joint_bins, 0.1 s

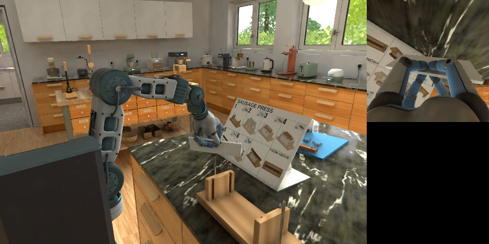R joints 127 -37 7 104 -7 39 -72, -10 -610 149, 9 -50 -86, 96 -17 20, 10, tips 0 -15 156, 15 0 155, 0 14 155, -15 0 155. Torso joints 583. Base. Camera -702 25 553, 78 -54 -32, -58 -81 -3

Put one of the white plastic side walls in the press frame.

130 129 118 129 127 137 133 0 128 128 128 128 128 128 128 128 128 128 128 128 128 128 128 128
